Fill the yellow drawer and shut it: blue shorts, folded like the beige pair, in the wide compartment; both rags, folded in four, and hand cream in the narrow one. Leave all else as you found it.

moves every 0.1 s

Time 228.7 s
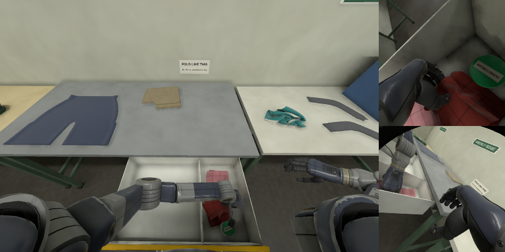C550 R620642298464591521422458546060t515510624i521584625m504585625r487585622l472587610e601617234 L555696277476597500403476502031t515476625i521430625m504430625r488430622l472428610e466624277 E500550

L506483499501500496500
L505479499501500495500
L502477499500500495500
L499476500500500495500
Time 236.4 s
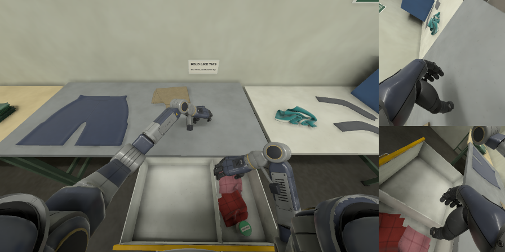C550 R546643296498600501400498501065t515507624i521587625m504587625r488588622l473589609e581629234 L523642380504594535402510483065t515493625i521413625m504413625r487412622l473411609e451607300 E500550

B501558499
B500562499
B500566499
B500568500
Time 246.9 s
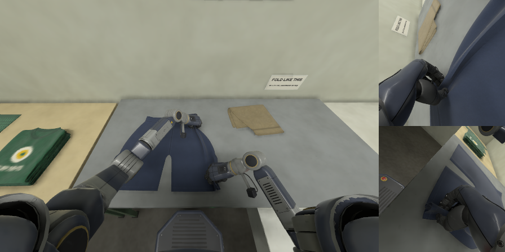C549 R534659297497600500400497500005t515539623i521558624m504561624r488557622l472559609e592624232 L513659382498594535402506479010t515462623i520438625m504437625r487441622l473439609e446611297 E500550

Rm500501501r500499500l500499500
hold
Rt500503499i500498500m500499500 Lt500495498i501503499m500502499
Rt501512496i500494498m500497499 Lt501487495i500507498m500504499
Rt502520492i500490496m500495498 Lt502479491i500512496m500506498
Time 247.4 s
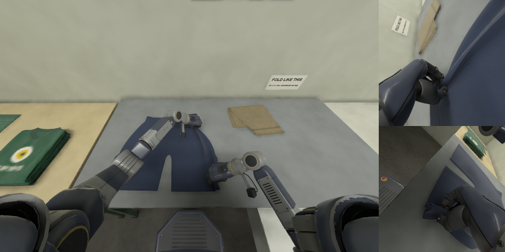C549 R534659297497600500400497500002t515541622i521557624m504560624r488557622l472559609e592624232 L513659382498594535402506479003t515457621i520440624m504439624r487442622l473440609e446611297 E500550

Lt502483493
Rl500499500
Ri499490497r500499500 Ll500501500
Rm500496499 Li500511497m500505498r500501500
hold
Rt503517492i500489496r500499500l501499500
Rt503518492 Lt502485493i500512496m501505498l500501500
Rm501496499
hold
Ri499488496r500499500l500499500
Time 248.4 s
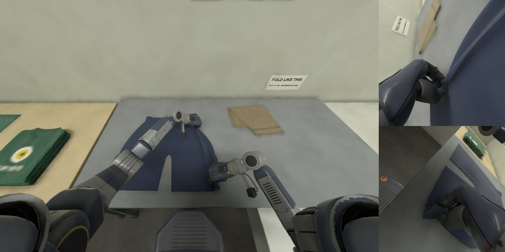C549 R534659297497600500400497500000t516542622i521557624m504557624r488555622l473557609e592624232 L513659382498594535402506479001t516456621i521440624m505439624r487443622l473442609e446611297 E500550

R500500499 L497505498
R500496499e506497503 L496502498
R499489499500500501500e512494506 L496497498
R497482499500500503500t502518492m500496499e510495506 L496491498499500502500
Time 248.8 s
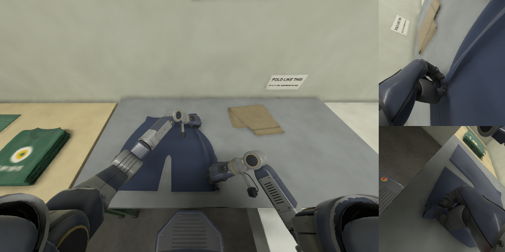C550 R534657296497600500400497500000t516542622i521558625m505557624r488555622l473556609e594622232 L512658381497594534402505479001t516456621i521440625m505439624r487443622l473442609e445611296 E500550

R496479498500500503500r500499500 L496487499499500501500t502484493m500506498r500501500
R496479498500500504500t502519492 L495485499500501499500
R496480499500500504500i499487495m500496498l500499500 L495486499
R495480499500500505500 L496487499500502499500i499512496
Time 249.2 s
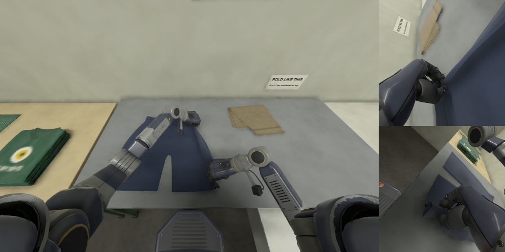C550 R533648296491600500400491500000t515543622i521558625m504557624r488554622l473556609e595622234 L510653381498594534402505480001t516456622i521440625m504440625r487443622l473442609e444610296 E500550

R494481499500500505500m500495498r500499500 L496488499500502499500l500501500
R495483499500500504500i500486495 L496489499500501498500
R495486498500500503500 L496492499m500506498r500501500
R496490498500500502500 L497494499500501499500
